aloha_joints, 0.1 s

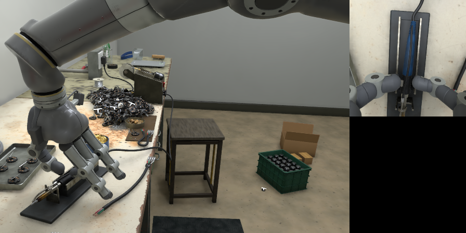R joints -73 77 -52 60 24 76 151, 551 494 807, 12 -16 -98, -80 -60 0, 16, tips 0 -23 159, 30 108 171, 0 17 161, -30 108 171. Torso joints 764. Camera -70 671 1169, 76 -56 -34, -58 -82 5
[-1.271, 1.345, -0.914, 1.047, 0.418, 1.328, 2.631, 0.11, 0.000, -0.023, 0.159, 0.030, 0.108, 0.171, 0.000, 0.017, 0.161, -0.030, 0.108, 0.171, 0.764]

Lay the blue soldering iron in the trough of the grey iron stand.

[-1.280, 1.315, -0.922, 1.065, 0.401, 1.346, 2.620, 0.18, 0.000, -0.028, 0.158, 0.030, 0.116, 0.165, 0.000, 0.024, 0.161, -0.030, 0.116, 0.165, 0.764]
